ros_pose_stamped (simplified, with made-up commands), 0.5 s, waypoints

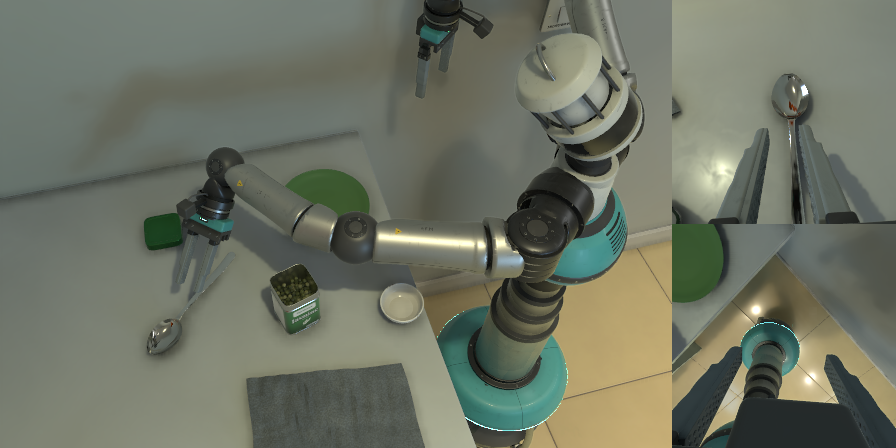R 349 -58 256, 0 0 -100, 0 -100 0, 80. L 521 505 92, -8 69 -72, 99 12 1, 28. Camera -71 867 1160, 34 -47 -81, -82 -57 -1
right_pose: {position: {x: 0.3489, y: -0.0585, z: 0.2562}, orientation: {x: -1.000, y: 0.000, z: -0.002, w: 0.002}}
right_gripper: {position: 0.0800}
left_pose: {position: {x: 0.5210, y: 0.5052, z: 0.0916}, orientation: {x: -0.613, y: -0.695, z: -0.253, w: 0.278}}
left_gripper: {position: 0.0282}

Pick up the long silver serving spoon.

right_pose: {position: {x: 0.3334, y: -0.1066, z: 0.2560}, orientation: {x: -1.000, y: 0.000, z: 0.000, w: 0.000}}
left_pose: {position: {x: 0.5319, y: 0.4991, z: 0.0513}, orientation: {x: -0.620, y: -0.678, z: -0.265, w: 0.293}}
